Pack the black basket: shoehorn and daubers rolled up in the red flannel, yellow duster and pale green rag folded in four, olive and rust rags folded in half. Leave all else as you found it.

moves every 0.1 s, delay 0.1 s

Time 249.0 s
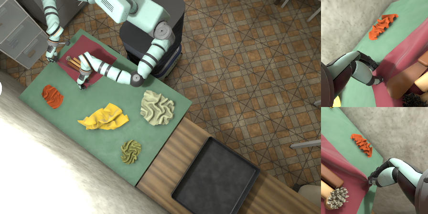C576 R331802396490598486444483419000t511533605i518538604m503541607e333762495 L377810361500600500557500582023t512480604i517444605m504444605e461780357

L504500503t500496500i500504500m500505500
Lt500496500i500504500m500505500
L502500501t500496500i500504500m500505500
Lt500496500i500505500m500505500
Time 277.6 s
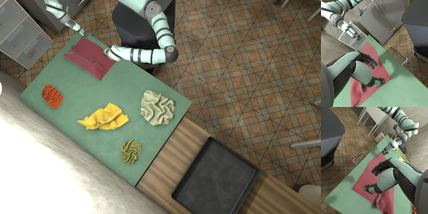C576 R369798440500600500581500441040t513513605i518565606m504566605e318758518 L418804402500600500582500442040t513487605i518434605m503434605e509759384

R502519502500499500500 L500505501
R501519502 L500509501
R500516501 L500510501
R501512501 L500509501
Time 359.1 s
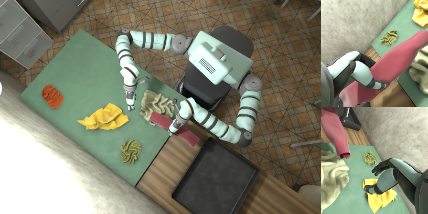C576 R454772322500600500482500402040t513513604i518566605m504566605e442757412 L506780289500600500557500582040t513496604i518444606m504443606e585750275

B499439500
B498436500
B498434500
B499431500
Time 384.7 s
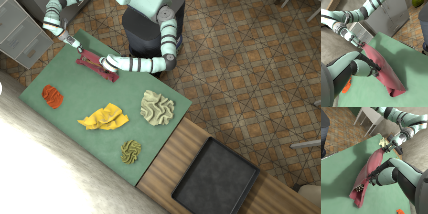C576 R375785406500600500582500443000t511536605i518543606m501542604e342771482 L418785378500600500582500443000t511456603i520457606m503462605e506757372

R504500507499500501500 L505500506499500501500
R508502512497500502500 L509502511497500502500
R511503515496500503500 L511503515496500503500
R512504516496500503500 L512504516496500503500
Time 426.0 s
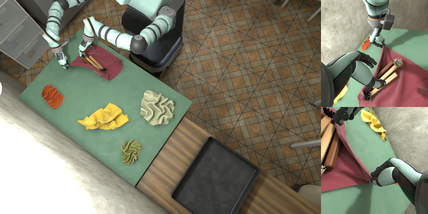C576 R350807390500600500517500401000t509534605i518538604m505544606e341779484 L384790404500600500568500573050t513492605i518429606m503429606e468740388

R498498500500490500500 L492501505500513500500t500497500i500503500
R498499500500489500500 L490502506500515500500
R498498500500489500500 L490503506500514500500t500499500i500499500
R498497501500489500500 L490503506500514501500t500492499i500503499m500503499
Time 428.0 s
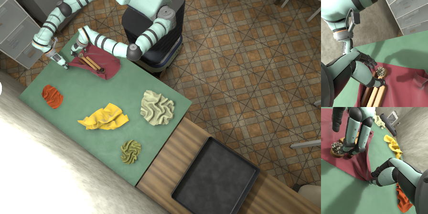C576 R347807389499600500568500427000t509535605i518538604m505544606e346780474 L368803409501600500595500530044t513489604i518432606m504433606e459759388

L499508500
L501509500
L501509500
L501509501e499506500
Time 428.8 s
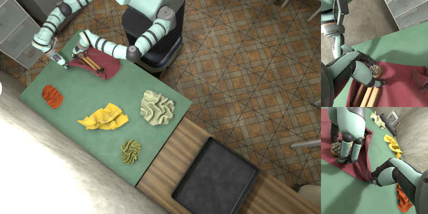C576 R347807389499600500568500427000t509535605i518538604m505544606e346780474 L367810409500600500596500530044t513489604i518432606m504433606e459762387

L501498501
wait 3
Lt500495500i500505500m500506500
hold
Li500506500m500506500
Lt500496500i500507500m500506500
Lt500496500i500507500m500506500
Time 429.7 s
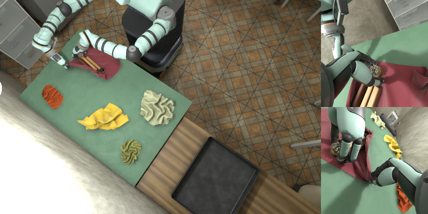C576 R347807389499600500568500427000t509535605i518538604m505544606e346780474 L367810409500600500596500530033t513484604i518438606m504439606e459762387

Lt500496500i500507500m500506500
Lt500496500i500507500m500506500
Lt500501500i500503500m500506500
Lt500496499i500504499m500502499
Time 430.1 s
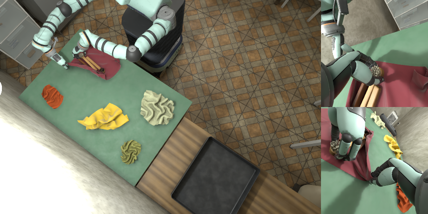C576 R347807389499600500568500427000t509535605i518538604m505544606e346780474 L367810409500600500596500530024t513482605i518445606m504445606e459762387

Lt501487497i500508497m500503498
Lt502479495i499511496m500504497
Lt502479494i499512495m500505497
Li499513496m500506498
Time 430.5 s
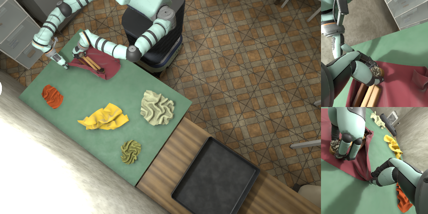C576 R347807389499600500568500427000t509535605i518538604m505544606e346780474 L367810409500600500596500530022t513481604i518446605m504446605e459762387

hold
Lm500507498
Lt501481495
hold
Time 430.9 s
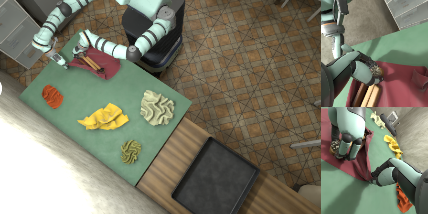C576 R347807389499600500568500427000t509535605i518538604m505544606e346780474 L367810409500600500596500530022t513480604i518446606m503446606e459762387

hold
hold
hold
L502494501
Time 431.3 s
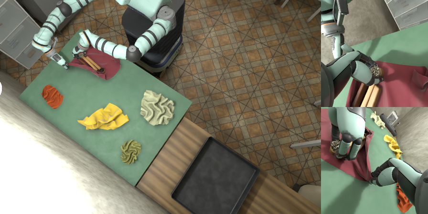C576 R347807389499600500568500427000t509535605i518538604m505544606e346780474 L367810409500600500596500530022t513480604i518446606m503446605e459762387

L502489501
L502486501
L504485501
L506486502
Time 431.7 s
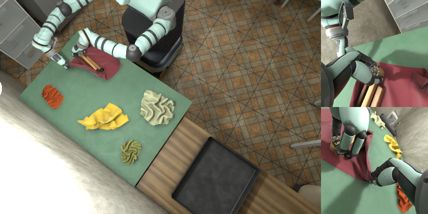C576 R347807389499600500568500427000t509535605i518538604m505544606e346780474 L368804409500600500596500530022t513480604i518446606m503446605e459759387

L507487501
L509487501
L510488501
L510488501
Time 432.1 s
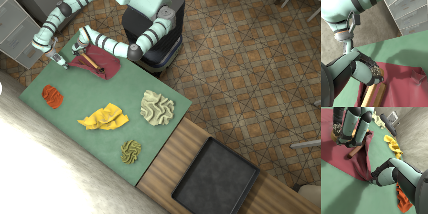C576 R347807389499600500568500427000t509535605i518538604m505544606e346780474 L371800410500600500596500530022t513480604i518446606m503446605e462756386

L510488501
L509488501
L509489501
L506493501
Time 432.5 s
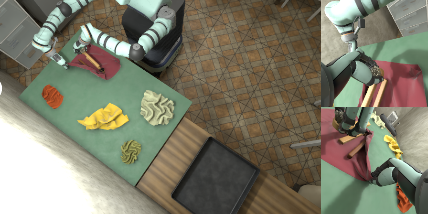C576 R347807389499600500568500427000t509535605i518538604m505544606e346780474 L375796410500600500596500530022t513480604i518446606m503446605e465753385

hold
hold
hold
L511493497
L520487493500499500500
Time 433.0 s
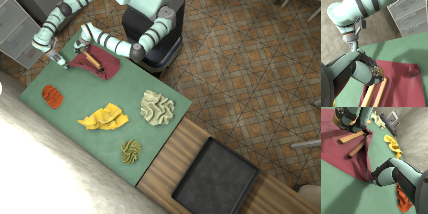C576 R347807389499600500568500427000t509535605i518538604m505544606e346780474 L375795410500600500596500530022t513480604i518446606m503446605e467752384

L527485489500498500500
L531486487500497500500
L534491484500497500500
L535496482500498499500
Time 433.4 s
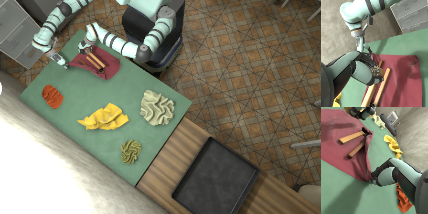C576 R347807389499600500568500427000t509535605i518538604m505544606e346780474 L387790405499600500594501533022t513480604i518446606m503446605e479749379

L535498481500498499500
L535499481501498499500
L535501481501498499500
L535501481500497499500
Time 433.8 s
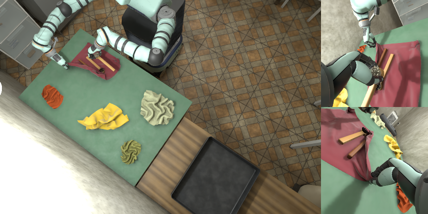C576 R347807389499600500568500427000t509535605i518538604m505544606e346780474 L402790396499600500593500536022t513480604i518446606m503446605e495750374

L535501481
L535500481500498499500
L535500481500498499500
L535500482500498500500
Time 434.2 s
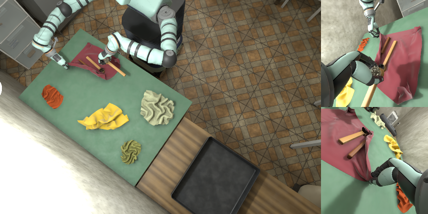C576 R347807389499600500568500427000t509535605i518538604m505544606e346780474 L418790387500600500592500539022t513480604i518446606m503446605e513751374

L534502482500498500500
L533505482500498499500
L528512484500498499500
L522519488
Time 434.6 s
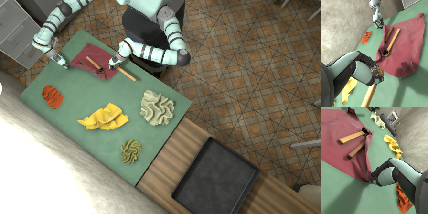C576 R347807389499600500568500427000t509535605i518538604m505544606e346780474 L432793379499600500591501542022t513480604i518446606m503446605e529753376

L516523492
L511523495e508505502
L506521497e503506500
L503518500
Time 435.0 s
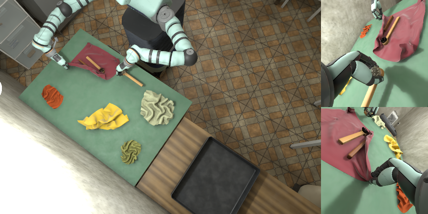C576 R347807389499600500568500427000t509535605i518538604m505544606e347779474 L438803375500600500591500542022t513480604i518446606m503446605e534756378

L501515501
L500510500
L500504501
hold
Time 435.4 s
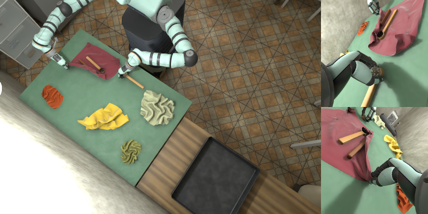C576 R347807389499600500568500427000t509535605i518538604m505544606e347779474 L439810375500600500591500542022t513480604i518446606m503446605e534758377

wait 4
L500498501
hold
hold
Lt501490498i500507498m500503499
L500498501t499500500i500501500m500501500
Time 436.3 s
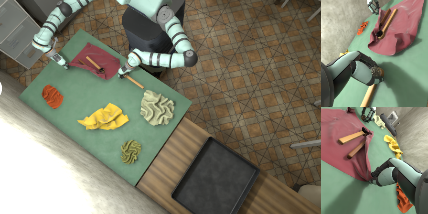C576 R347807389499600500568500427000t509535605i518538604m505544606e347779474 L439810375500600500591500542022t512481604i518446606m503446606e534758377

Lt500501500i500499500m500499500
Lt500501500i500498500m500498500
Lt500501500i500497500m500497500
Lt500502500i500497500m500497500
Lt500507500i500491500m500491500
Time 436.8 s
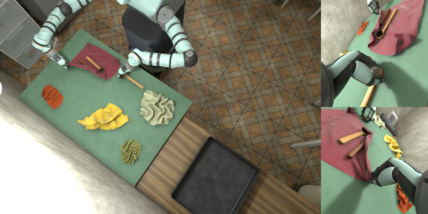C576 R347807389499600500568500427000t509535605i518538604m505544606e347779474 L439810375500600500591500542027t512483605i518443606m503444606e534758377

Lt500508500i500489500m500489500
Lt500504500
Li500496499
hold
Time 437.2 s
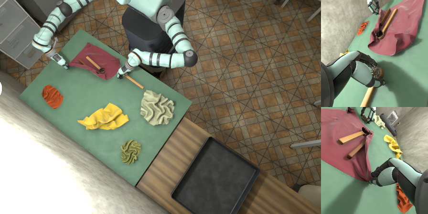C576 R347807389499600500568500427000t509535605i518538604m505544606e347779474 L439810375500600500591500542044t512490605i518433606m503433606e534758377

hold
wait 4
L500494501
L500488501
L500484501
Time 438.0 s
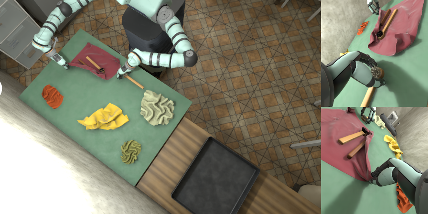C576 R347807389499600500568500427000t509535605i518538604m505544606e347779474 L439808375500600500591500542044t512489605i518432605m503432606e534757377

L500482501
L500482501
L500483502
L501489501
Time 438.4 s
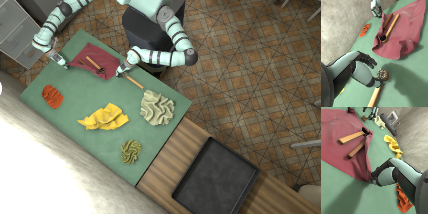C576 R347807389499600500568500427000t509535605i518538604m505544606e347779474 L438801375500600500591500542044t512489605i518432605m503432606e534755378

L501495501
hold
hold
L491494504500496500500t501496499i500503500m500504499
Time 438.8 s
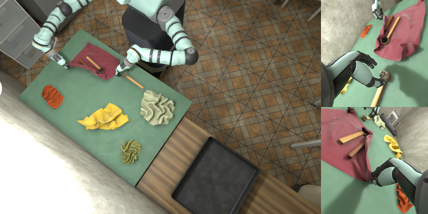C576 R347807389499600500568500427000t509535605i518538604m505544606e347780474 L439800375500600500591500542044t512489605i518432605m503432606e534755378

L481490507500492500500t501494499i500505500m500506499
L475487509500490500500t500494500
R500499501500500499500 L471485511500488500500i500505500m500505500
R501498501 L467486513499487500500t500497500i500504500
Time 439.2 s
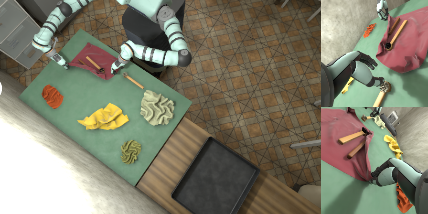C576 R347807389500600500568500427000t509535605i518538604m505544606e347780473 L428795379500600501583499555033t513483604i518437605m503438605e521752375

L464488514499487500500t500497500m500501500
L463493515500490501500t500499500m500501500e451491500
L463497516500493501500t500496500i500503500m500502500e453493503
L464500515499494500500t501489498i500507499m500505499
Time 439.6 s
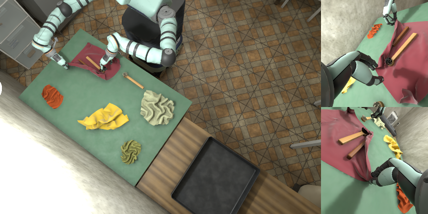C576 R347807389500600500568500427000t509535605i518538604m505544606e346780473 L412792385500600501574499568028t513481604i518441605m503440605e500748374

L464501515499494501500t500500501i500499500m501500500
L467503515500495501500t500503500i500498500m500499500
L471506513500496501500
L478511509500497501500t500503500
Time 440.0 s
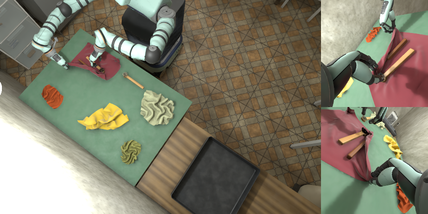C576 R347807389500600500568500427000t509535605i518538604m505544606e346780473 L397794391501600500568499574026t513480604i518441605m503441605e482747379

L485515507
L491517505
L495515503
L499509502
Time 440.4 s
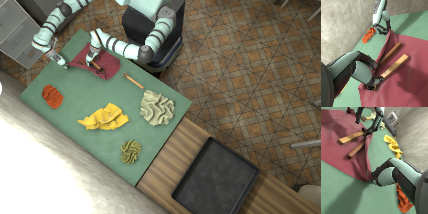C576 R347807389500600500568500427000t509535605i518538604m505544606e346780473 L391802393500600500567500574028t513481604i518441605m503441605e476751380

L501502501
L501498501
hold
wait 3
L502498500
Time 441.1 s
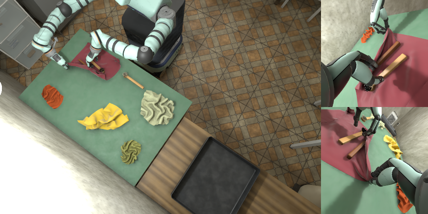C576 R347807389500600500568500427000t509535605i518538604m505544606e346780473 L391803393500600500567500574028t513481604i518441605m503441605e476751380

hold
hold
hold
L501504501
L502508501
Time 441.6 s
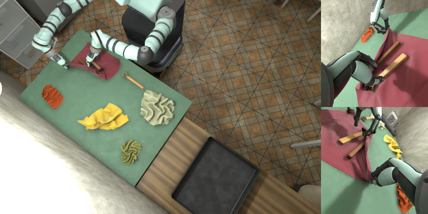C576 R347807389500600500568500427000t509535605i518538604m505544606e346780473 L391803393500600500567500574028t513481604i518441605m503441605e476752379

L502510501
L501510501
L501509501
L502507501
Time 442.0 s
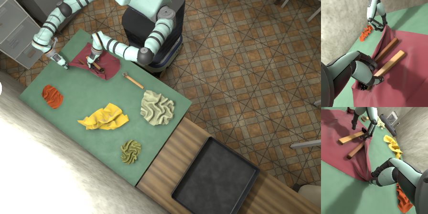C576 R347807389500600500568500427000t509535605i518538604m505544606e346780473 L391808393500600500567500574028t513481604i518441605m503441605e475754379

L501504501
hold
hold
hold
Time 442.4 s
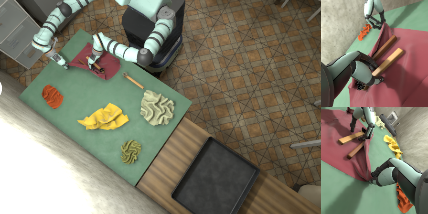C576 R347807389500600500568500427000t509535605i518538604m505544606e346780473 L391810393500600500567500574028t513481604i518441605m503441605e475755379

hold
Lt500495500i500504500m500504500
hold
Lt500495500m500504500
Lt500496500i500504500m500504500
Lt500496500m500504500
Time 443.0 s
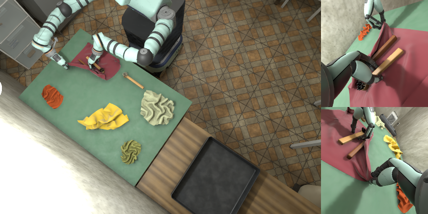C576 R347807389500600500568500427000t509535605i518538604m505544606e346780473 L391810393500600500567500574018t513476604i518445605m503445605e475755379

Lt500496500i500504500m500504500
Lt500496500i500504500m500505500
Lt500501500i500504500m500499500
Lt500492498i500504499m500503499
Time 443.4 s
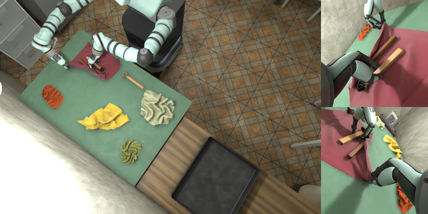C576 R347807389500600500568500427000t509535605i518538604m505544606e346780473 L391810393500600500567500574013t513474605i518448605m503448606e475755379

Lt501483495i499509497m500506498
Lt502477492i499513495m501508497
hold
Lm501508497
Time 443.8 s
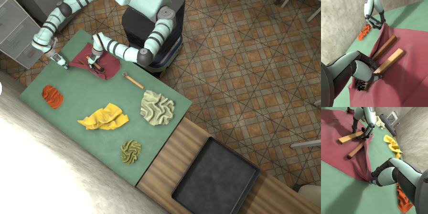C576 R347807389500600500568500427000t509535605i518538604m505544606e346780473 L391810393500600500567500574011t513472605i518449605m504449605e475755379

hold
Lt502479492
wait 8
L502493502
L504487503
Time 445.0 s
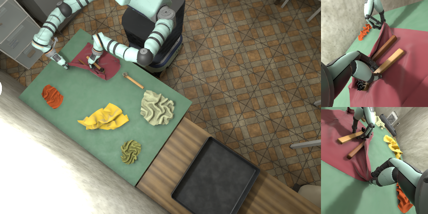C576 R347807389500600500568500427000t509535605i518538604m505544606e346780473 L391810393500600500567500574011t513472605i518449605m504449606e475755379

L508482500
L512478497500499500500
L516475492500498500500
L520474488500497500500
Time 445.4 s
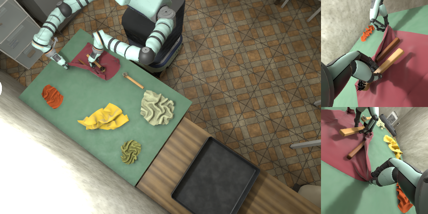C576 R347807389500600500568500427000t509535605i518537604m505544606e346780473 L396800392500600500566500575011t513472605i518449605m504449606e480749378

L525479484
L527485481500498499500
L528492478500498499500
L528497476500498500500
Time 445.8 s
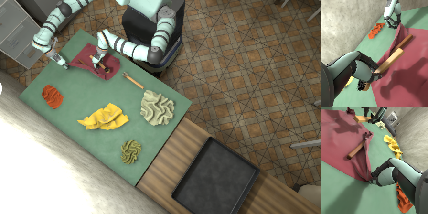C576 R347807389500600500568500427000t509535605i518537604m505544606e346780473 L406794385500600500564500577011t513472605i518449605m504449606e493747376

L528499476500498500500
L528499477500498499500
L528499477499498499500
L528500476500498500500
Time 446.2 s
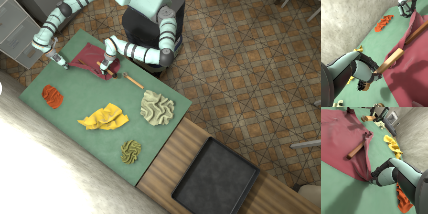C576 R347807389500600500568500427000t509535605i518537604m505544606e346780473 L418794374500600500561500579011t513472605i518449605m504449606e508749374

L528499476500498500500
L529499476
L528499477500498500500
L527500477500497500500
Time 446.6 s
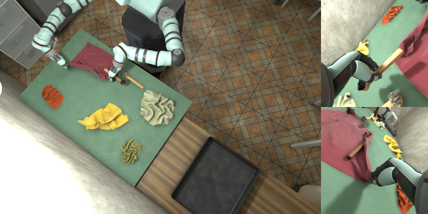C576 R347807389500600500568500427000t509535605i518537604m505544606e346780473 L431795363500600500560500580011t513472605i518449605m504449606e522751375

L526505479
L524511481
L518516486500499499500e512505503
L512520491
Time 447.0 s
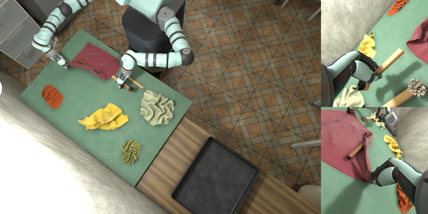C576 R347807389500600500568500427000t509535605i518537604m505544606e346780473 L441799353500600500558500582011t513472605i518449605m504449606e531753377

L506519495499500500500
L503518498
L501514500
L501509501
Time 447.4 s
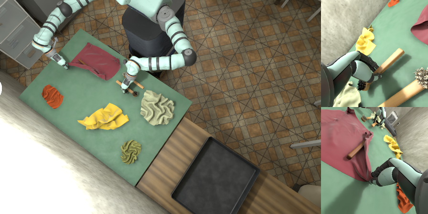C576 R347807389500600500568500427000t509535605i518537604m505544606e347780473 L444808351500600500557500582011t513472605i518449605m504449606e532756377

L500503502
L500500502
hold
hold
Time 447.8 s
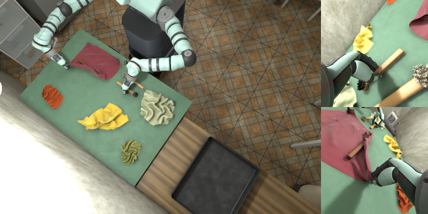C576 R347807389500600500568500427000t509535605i518537604m505544606e347780473 L444810351500600500557500582011t513472605i518449605m504449606e532757377

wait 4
L500499501t501489497i500507498m500504499
Lt501500500i500501500m500501500
Lt500501500i500499500m500499500
Lt500501500i500498500m500498500
Lt500501500i500498500m500497500
L500498501t500502500i500497500m500497500
Lt500509499i500492499m500492499
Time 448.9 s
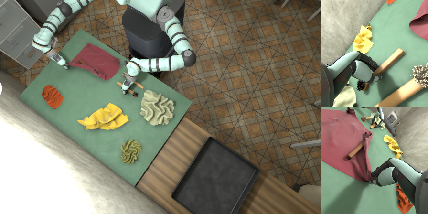C576 R347807389500600500568500427000t509535605i518537604m505544606e347780473 L444810351500600500557500582016t513475605i518447606m504446606e532757377

Lt500509499
Li500494500
Lt500502500
hold
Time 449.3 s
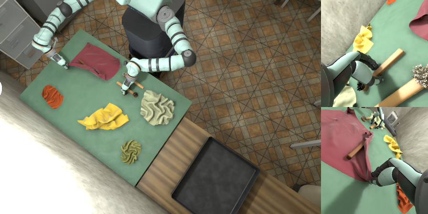C576 R347807389500600500568500427000t509535605i518537604m505544606e347780473 L444810351500600500557500582032t513483604i518439605m504439605e532757377

hold
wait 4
L500493502
L500488502
L499484502
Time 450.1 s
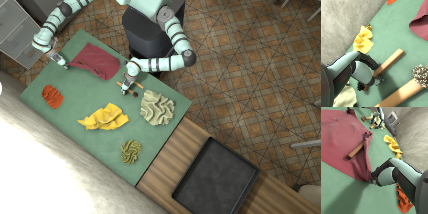C576 R347807389500600500568500427000t509535605i518537604m505544606e347780473 L444808351500600500557500582032t513483604i518438605m504439605e532756377

L499481501
L499481501
L499483502
L500489502
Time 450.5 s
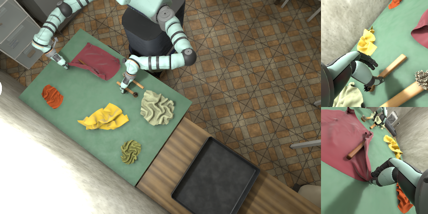C576 R347807389500600500568500427000t509535605i518537604m505544606e347780473 L443801352500600500557500582032t513483604i518438605m504439605e532754377

hold
hold
hold
L492495507t500498500i499501500
